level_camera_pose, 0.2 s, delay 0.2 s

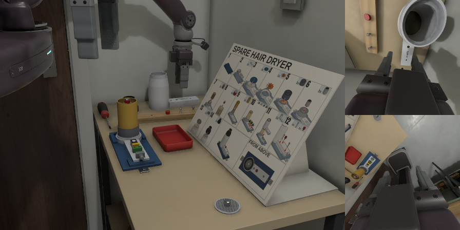R -114 90 543, 1 100 0, -22 0 -97, 71. L 32 336 1226, -3 100 -1, -23 0 97, 54. Base. Camera 429, 0 35 94, 100 0 0
R472522386501600500478500403071 L508584556497600499477500597054 B500500500

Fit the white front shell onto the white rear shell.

L510593563500600501469500595057
